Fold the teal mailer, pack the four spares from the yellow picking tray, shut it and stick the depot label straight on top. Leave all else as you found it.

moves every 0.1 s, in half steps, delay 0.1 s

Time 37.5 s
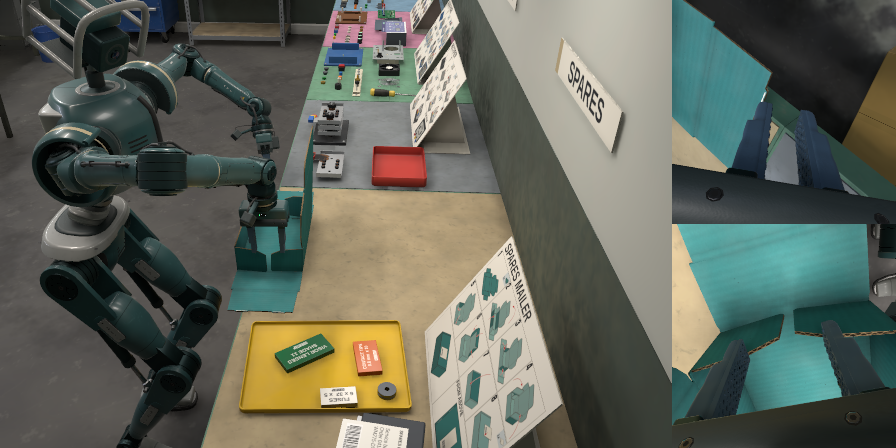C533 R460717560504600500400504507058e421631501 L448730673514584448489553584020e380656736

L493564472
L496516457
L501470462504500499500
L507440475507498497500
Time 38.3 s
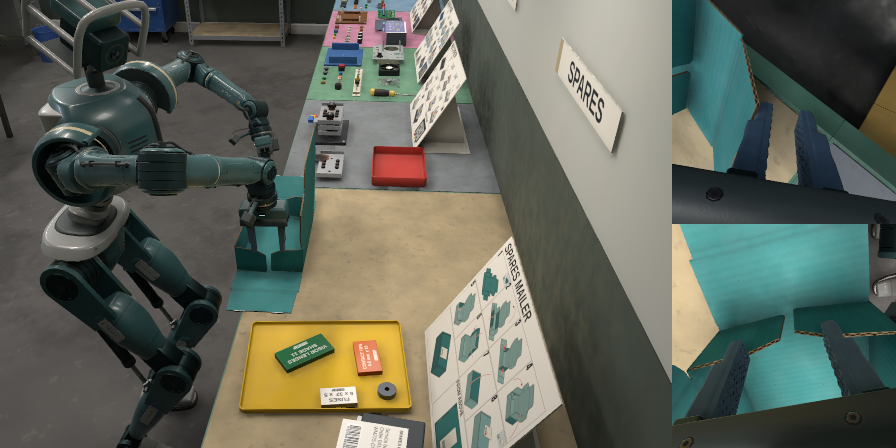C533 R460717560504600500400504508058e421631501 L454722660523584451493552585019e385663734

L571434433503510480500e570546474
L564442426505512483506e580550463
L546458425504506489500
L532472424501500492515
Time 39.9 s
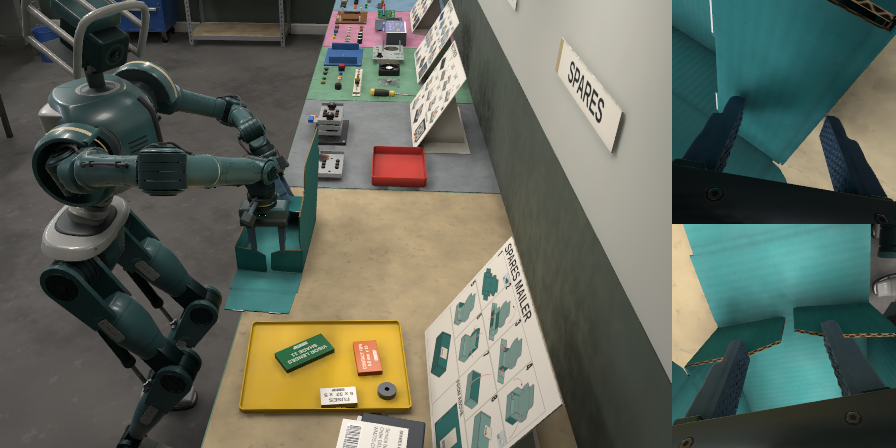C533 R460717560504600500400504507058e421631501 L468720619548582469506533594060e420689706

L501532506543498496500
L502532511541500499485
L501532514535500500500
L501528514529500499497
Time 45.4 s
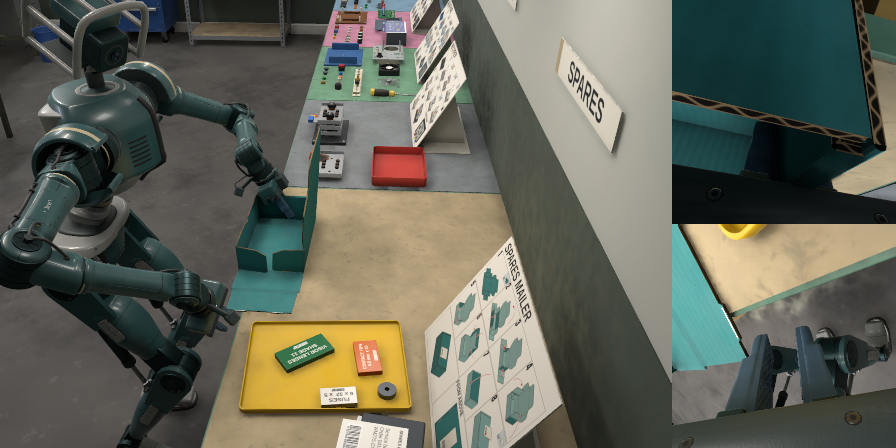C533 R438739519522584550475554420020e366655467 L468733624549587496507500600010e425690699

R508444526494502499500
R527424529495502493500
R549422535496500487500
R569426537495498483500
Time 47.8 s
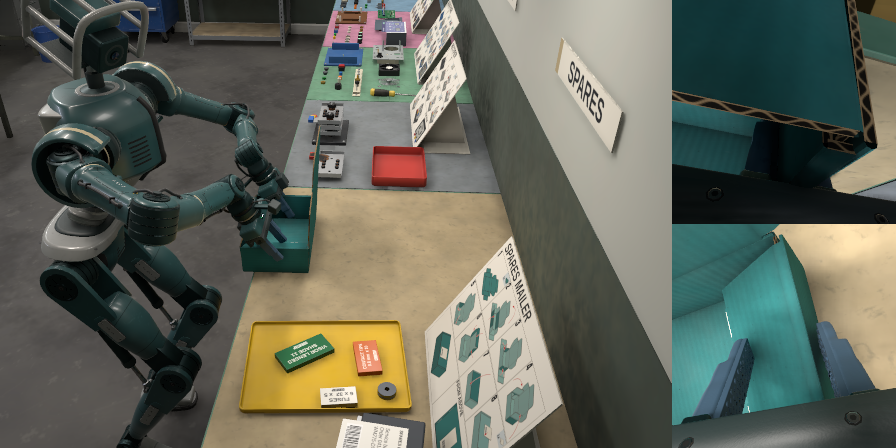C533 R467721566551585510490517402050e418651492 L468733625549587498505500600009e425690699

R501530484471500505497
R502530488483500503500
R503530494493500503495
R505522497502500502500
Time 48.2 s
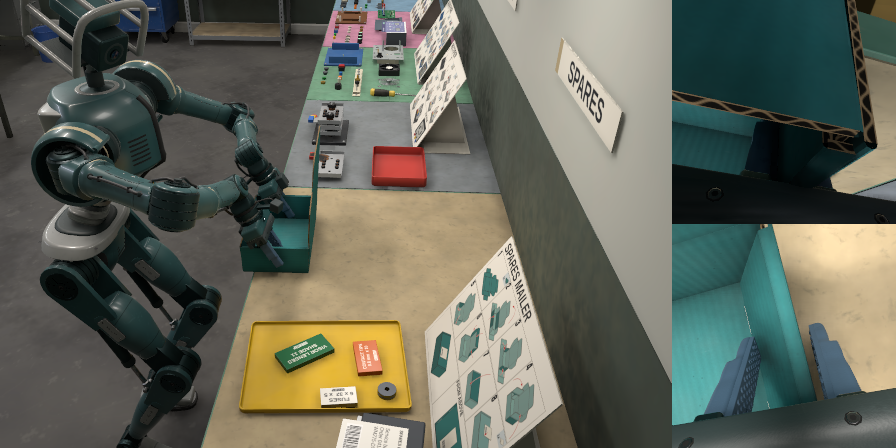C533 R467727564550586493490497401039e425650500 L468733625549587498505500600009e425690699

R503514494506500501465
R502502490
R501498484
R503498482498502502500
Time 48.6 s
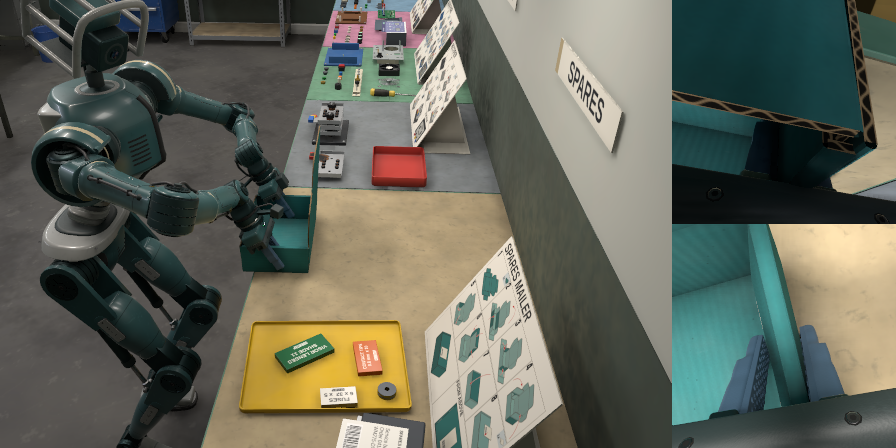C533 R467729563550587496491501400019e423651498 L468733625549587498505500600009e425690699

R504498489
R504496491
hold
R506498491
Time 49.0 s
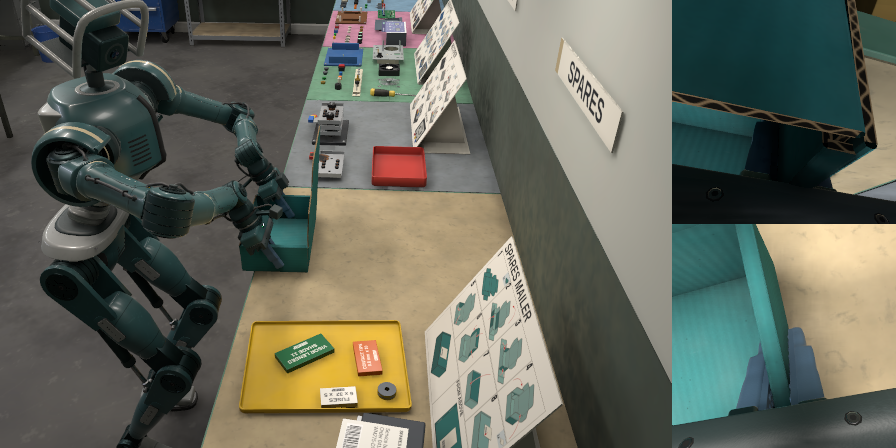C533 R466728562550587496492500400009e422651497 L468733625549587497506500600009e425690699

hold
hold
R506516491500506502508 L504530501501500496508
R506532491
R505536493
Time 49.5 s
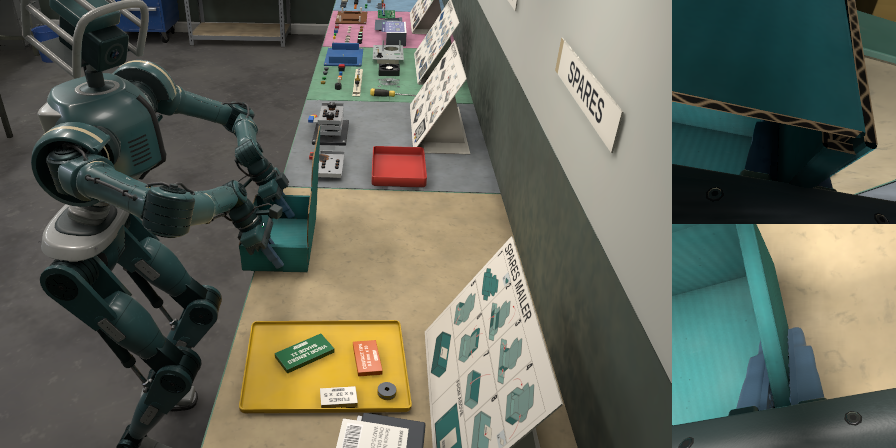C533 R466729562550587496492500400010e422651497 L468733625549587497506500600009e425690699

R503538492498504502508
R501538492 L504534501
R504540491 L504538501
L504540501
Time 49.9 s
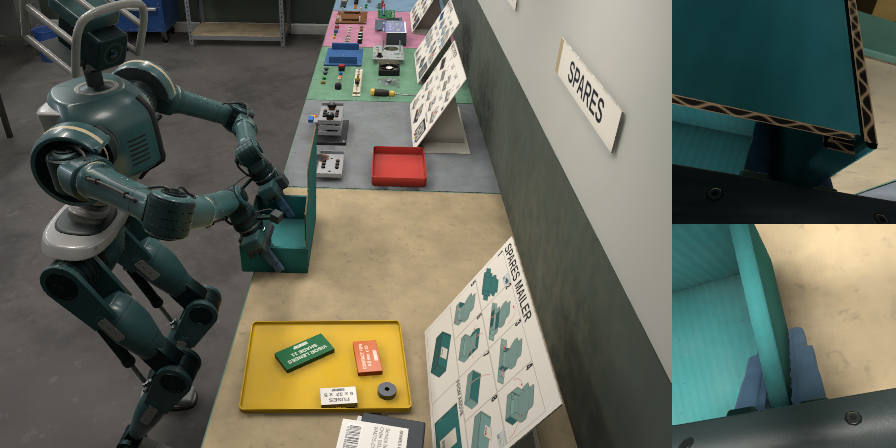C533 R466732562549587496491501400010e423653498 L468733625549587497506500600010e425690699

R506538491496502497500
hold
hold
hold
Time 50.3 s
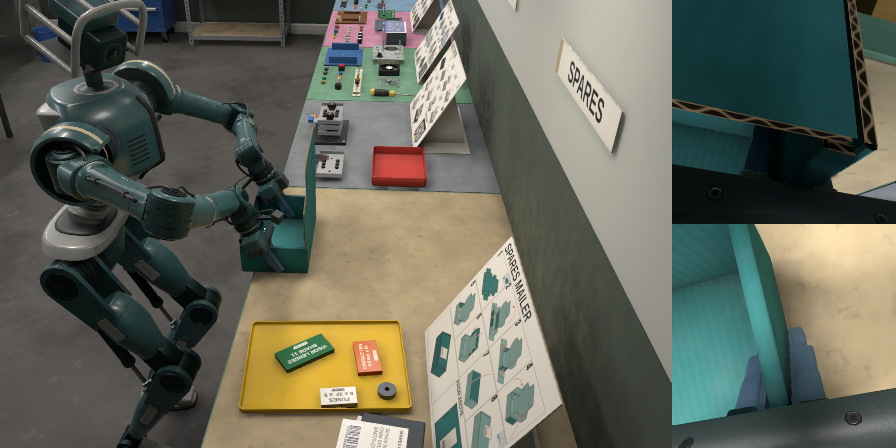C533 R466732562548588496491501400010e423653498 L468733625548588497506500600010e425690699

R505520495 L504520501
R507506497 L507504497e498508500
R525502486 L525500484e507508485
R550502470 L550500470e518504467
R575504456 L573502454
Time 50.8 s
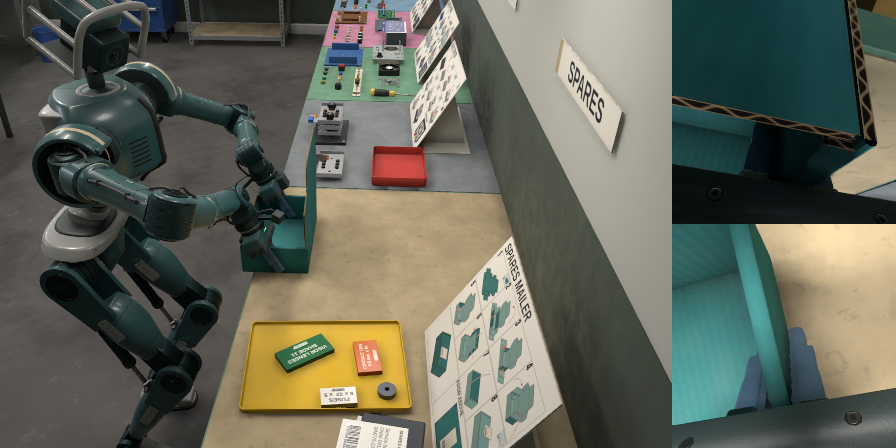C533 R468732561548588496491500400010e422653497 L470732624549587498506499600010e426691697

R589506447498504498500 L587502444498502498500
R593506443 L592502441
R591506443 L590502441
R591506443e512502514 L590502441
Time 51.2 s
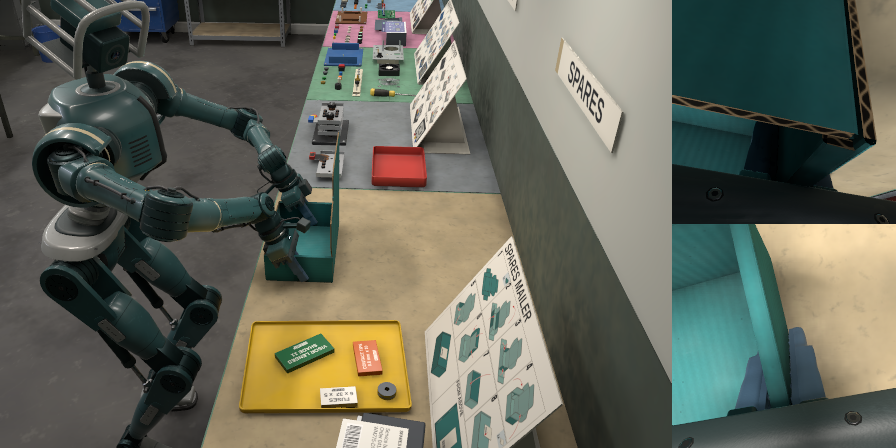C533 R484731551548588496490500400010e421652496 L487732614549587497507500600010e433689685

R589506447e515502519 L587502442
R579506453499504496500 L576502451
R563506465499504496514 L560502460498502498515
R536504480 L533500475
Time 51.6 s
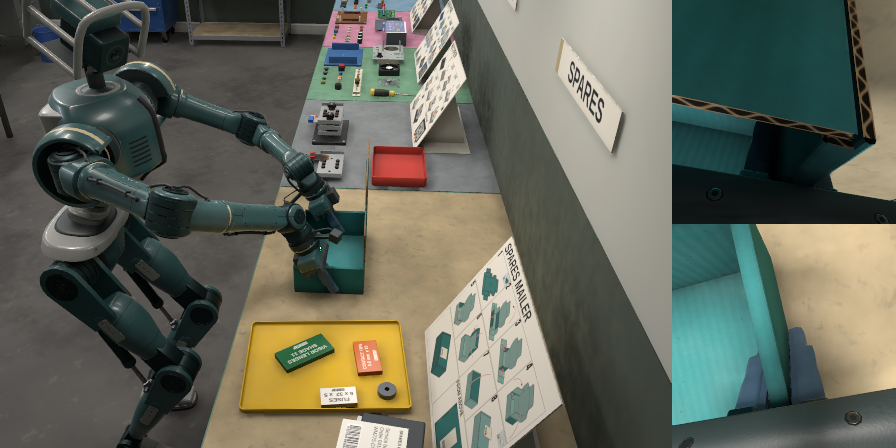C533 R503731539548588496490501401010e424652499 L506732602549587497507500600010e440685666

R516502491496502497523 L514498490498500498521
R507488497 L504482499
R504466499500502500540 L500462500500500500527
R494434497502498511540 L491432506501500514500e511470498
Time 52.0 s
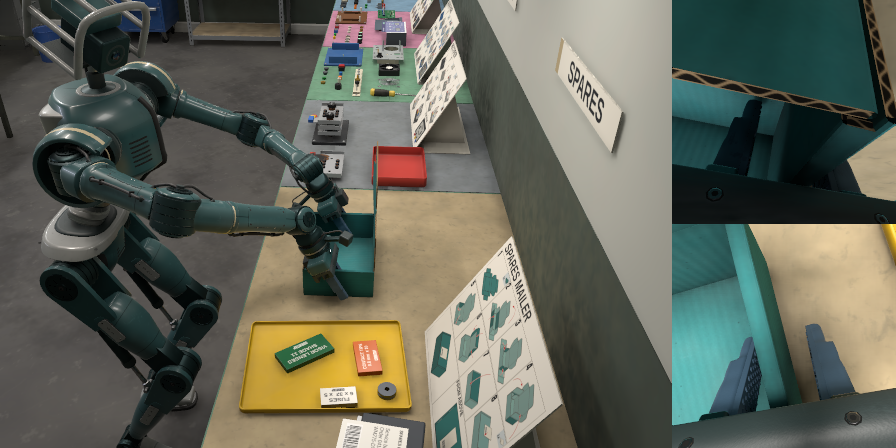C533 R506730537548587494489499401035e424652500 L509731600549587496508500600036e441684664

R484412487502494523536 L482408521498496532500
R480408462501488531500 L475408546483480548500
R477420433500482533500 L473424572469460560500
R470450407499476528500 L474442587459446562500
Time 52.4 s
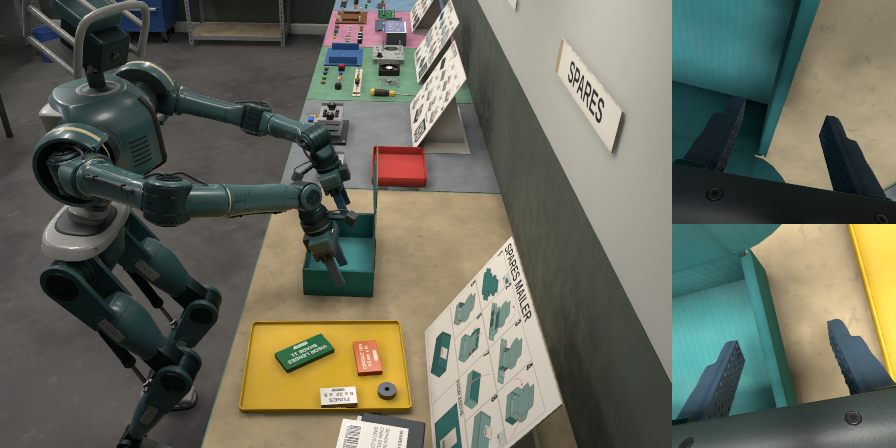C533 R503711531532595497495498400076e420643496 L505711607525597492496509600060e444673668

R453482398498472522500 L476456591453438561500
R421508421497472518500 L478462591451436560500
R388524454497474516500 L480462592451436560500
R373532473497474516500 L484458591453436559500
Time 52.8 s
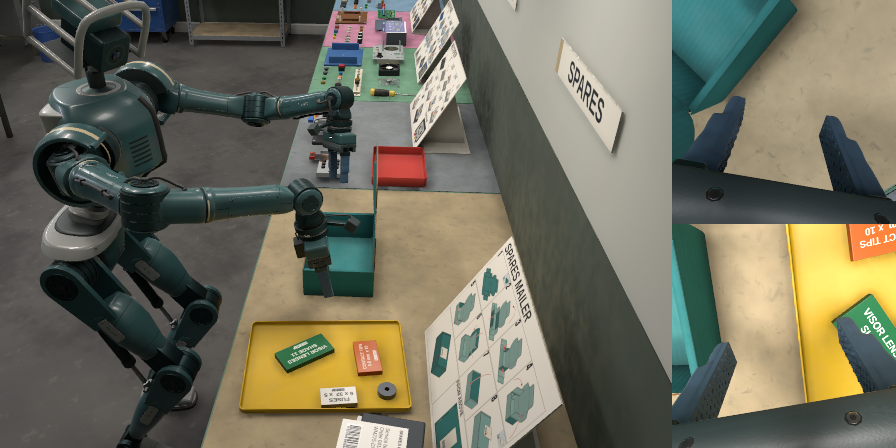C533 R492707514519598501513498401080e412643488 L501702624494594466451527583060e442674678

R370532479497474518500e422506448 L486458589453436559500e472510568
R367534480497476518500e423506456 L488456591451436558500
R373532484497476516500 L490456590453438557500
R395526485498480514500 L493462574461448548500
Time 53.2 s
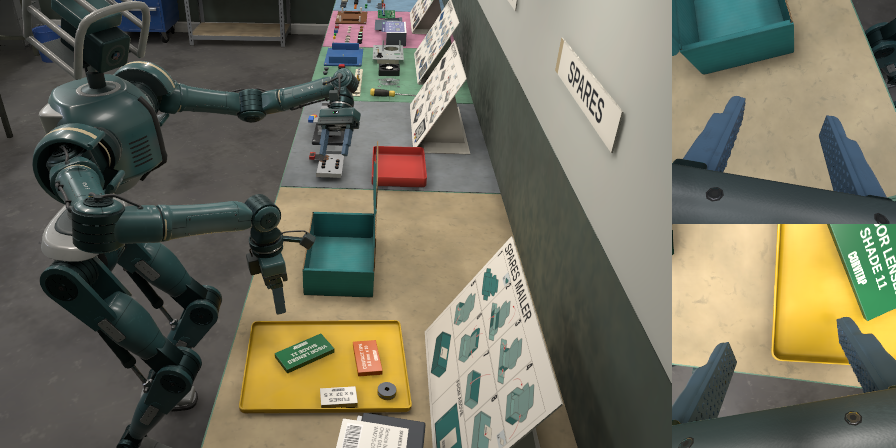C533 R461715508505600501534499406080e390645473 L497691647485565425406515532060e433678696

R421520488498484510500 L496472554471462536500
R456514494 L501486531484480520500
R486506500 L500496510495494507500
R500502500500500502500
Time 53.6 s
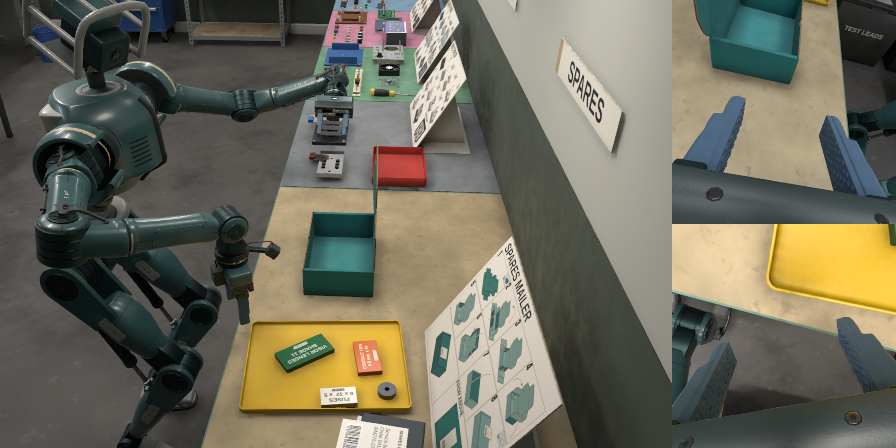C533 R447718506500600500543500409080e383648470 L497686657492547412400497507060e429680701

hold
hold
hold
B502498500
B508493500
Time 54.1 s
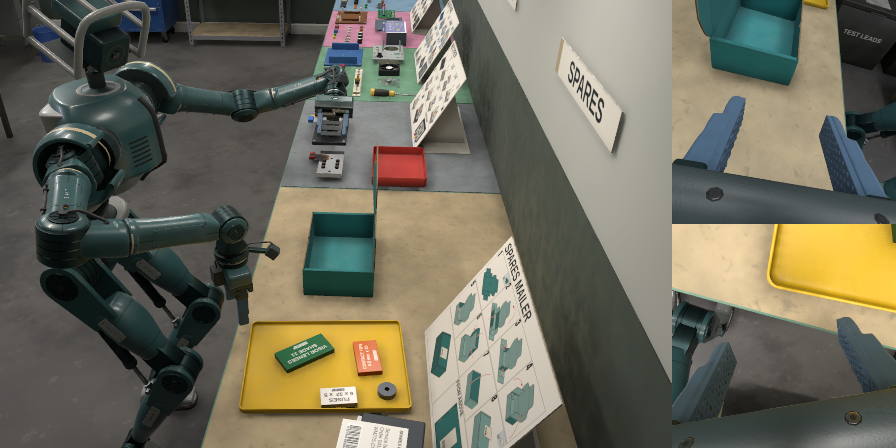C533 R447718506499600500542500409080e383648470 L497686656492547412400497507060e429680701

B516486500
B524478499
B531472499
B535469499
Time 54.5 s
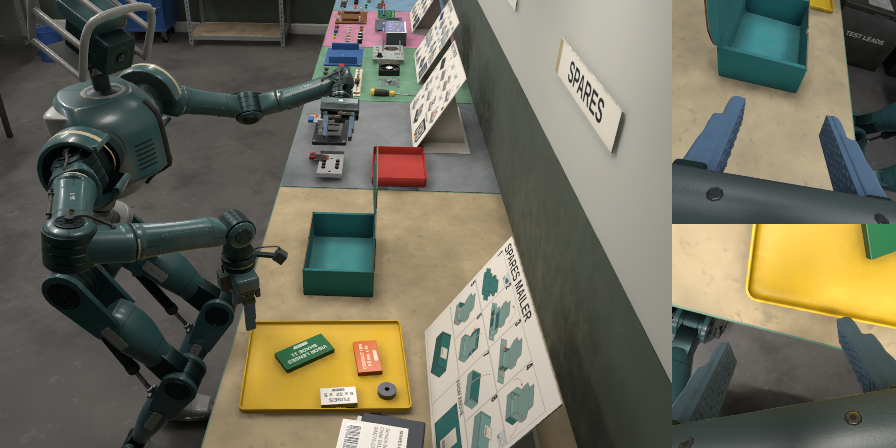C533 R453718500499600500542500409080e389648465 L502686651492547412400497507060e435680695

B536468499
B535468499
B533470499
B528475499
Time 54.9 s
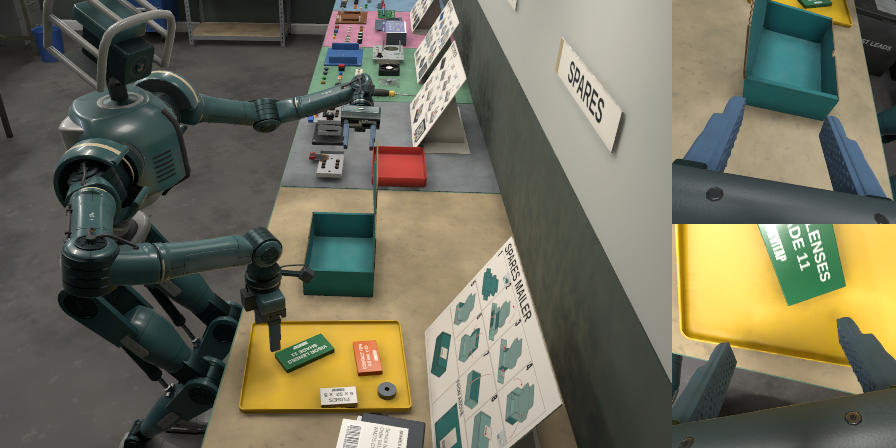C533 R469718483499600500542500409080e406648446 L519686633491547412400497508060e453680676

B521481499
B513489499
hold
hold
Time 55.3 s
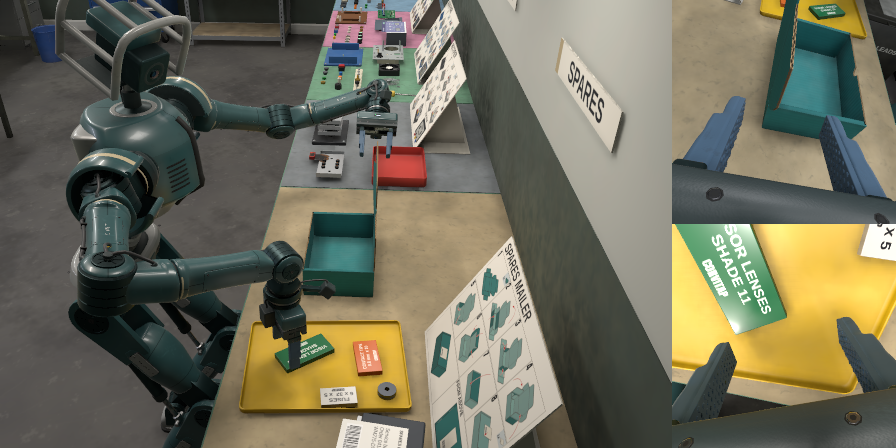C533 R476719475499600500542500409080e412648440 L526686625491547412400496508060e459680670

hold
hold
R500502498
hold
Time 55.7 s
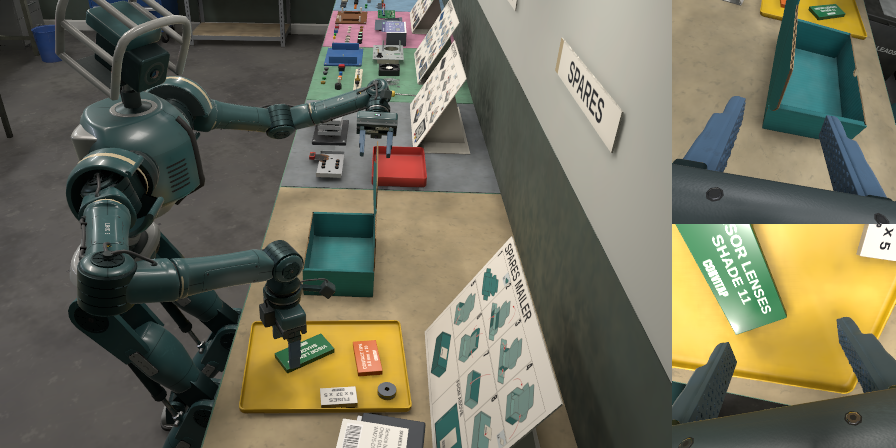C533 R476718475499600500542500409080e411648440 L526686625491547412400497508060e459680670

hold
R507500538
R514500572500500498500
R511498555
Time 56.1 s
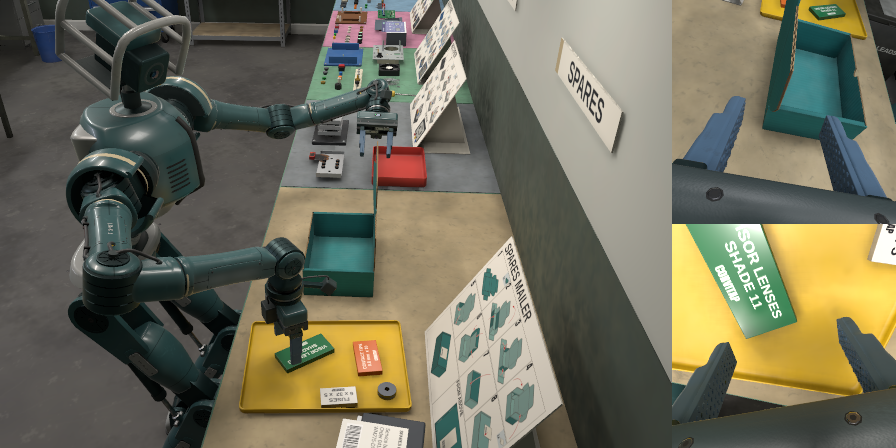C533 R477718483500600500542500409080e416647442 L526686625491547412400497508060e459680670

hold
R498500500
hold
R504506503500500500497
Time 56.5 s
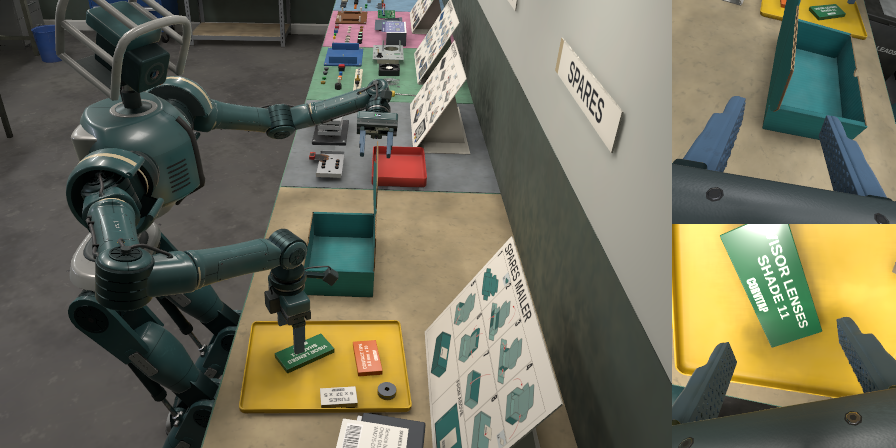C533 R477718485500600500542500409080e418647442 L526686625491547412400497508060e459680670

R523530508
R538556515
R532566514
R515558507
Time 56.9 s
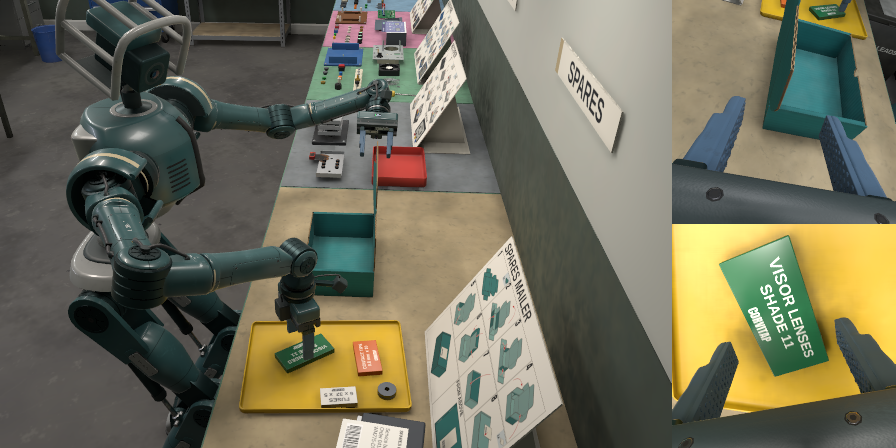C533 R483728487500600500542500409077e426649446 L526686625491547412400497508060e459680670

R504534501
hold
R500500500
R500500500500500500497e504492503
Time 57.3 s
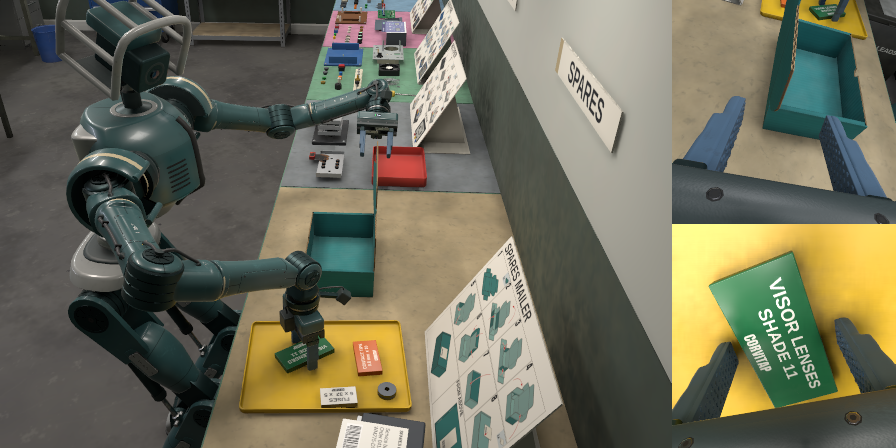C533 R484733488500600500542500409077e427651446 L526686625491547412400497508060e459680670

hold
R500498500500500500497
hold
R500500500500500500497
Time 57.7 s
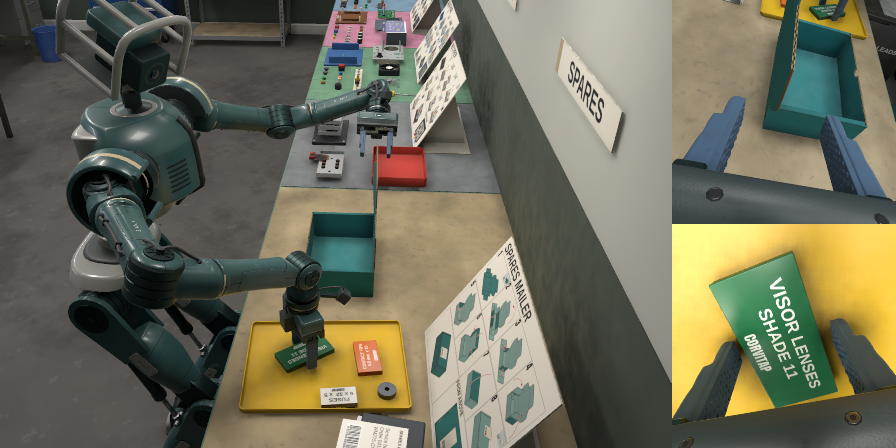C533 R484733487500600500542500409071e427650446 L526686625491547412400497508060e459680670

hold
R500500500500500500497
hold
R500500500500500500497
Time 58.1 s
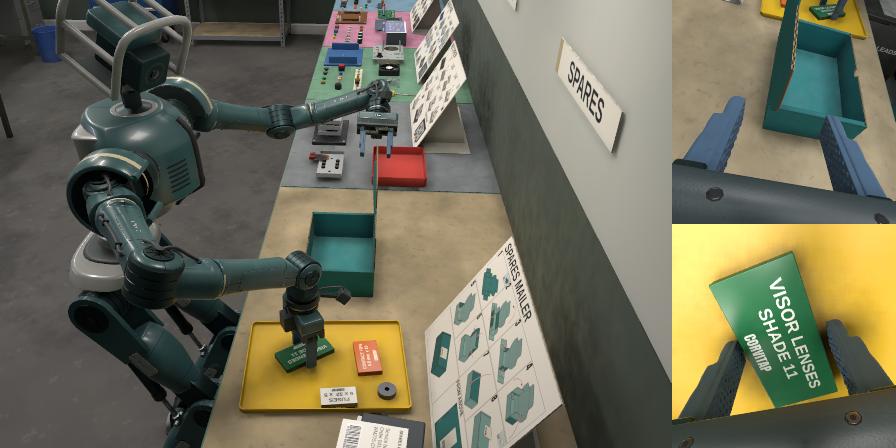C533 R484733487500600500542500409065e427650446 L526686625491547412400497508060e459680670

hold
R500500500500500500497
hold
R500500500500500500497
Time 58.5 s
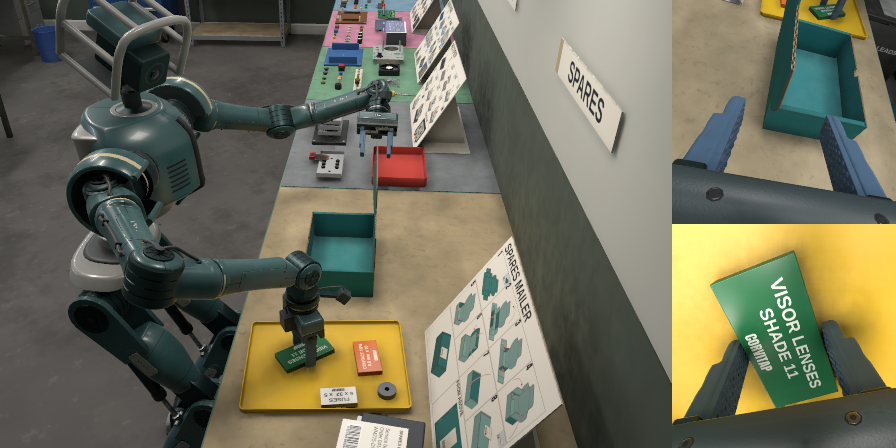C533 R484733487500600500542500409058e427650446 L526686625491547412400497508060e459680670

hold
R500500500500500500497
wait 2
R500458500
R503416507500502500500
R516402537500514500500
R530416570500526500500
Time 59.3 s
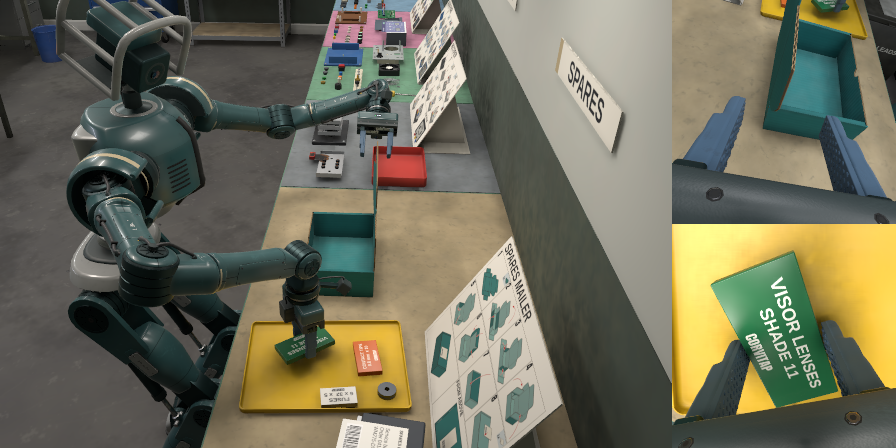C533 R484724488500600500541500409058e425647446 L526686625491547412400497508060e459680670

R545440599500534500500e577464556
R551464615500538500500e589468573
R547476624500536500500
R540484627500530500500
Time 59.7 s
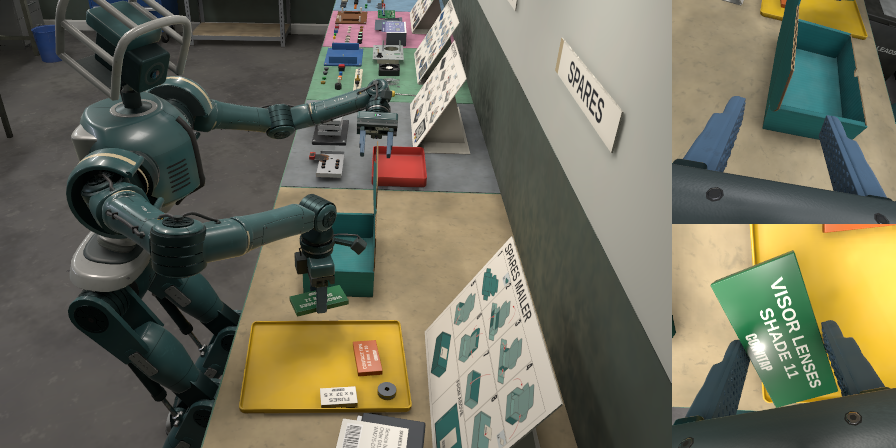C533 R492710508500600500519500402058e440640457 L526686625491547412400497508060e459680670

R532492630500520500500
R526498630500512500500e564492599
R521500634500508498500
R521498632500506498500
